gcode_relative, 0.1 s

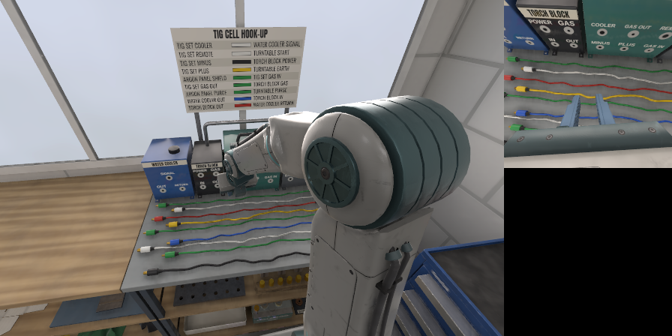R 530 96 168, 48 6 -88, 13 -99 0, 26. Base. Head -11 37. Camera 9 134 653, 79 -15 -60, -18 -98 0

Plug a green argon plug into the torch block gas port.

G91 G1 X3.7 Y3.7 Z-5.2 A0.1 B-0.1 C-0.1 S26.0
